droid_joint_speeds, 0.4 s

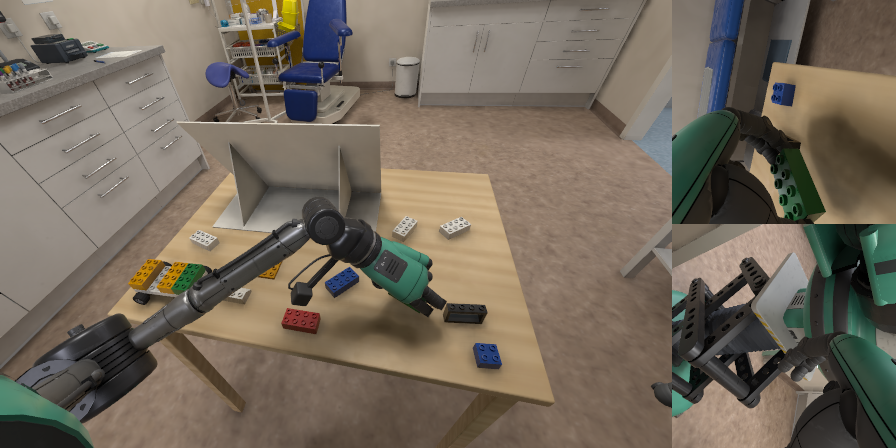R joints 52 62 -22 133 136 -107 -106, 270 -160 240, 5 47 -88, -99 11 0, 76, tips 15 1 124, 24 92 125, 6 92 125, -10 40 66, -21 39 60. L joints 39 36 -37 114 70 -70 -74, 474 36 55, 46 -17 -87, 35 94 0, 58, tips 15 -9 125, 24 -82 125, 6 -82 126, -10 -40 59, -21 -40 54. Torso joints 180. Base. Head 20 32. Camera 174 31 489, 68 29 -68, 33 -94 -7

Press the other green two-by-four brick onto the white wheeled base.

[0.00, 0.00, 0.00, 0.00, 0.00, 0.00, 0.00, 0.21, 0.000, 0.000, 0.000, 0.000, 0.000, 0.000, 0.000, 0.000, 0.000, 0.000, 0.000, 0.000, 0.000, 0.000, 0.000, -0.07, 0.09, 0.07, 0.09, -0.04, 0.04, 0.12, 0.55, 0.000, 0.000, 0.000, 0.000, 0.000, 0.000, 0.000, 0.000, 0.000, -0.002, -0.002, -0.003, -0.001, -0.002, -0.004, 0.000, 0.000, 0.000, 0.000, 0.00, 0.00]
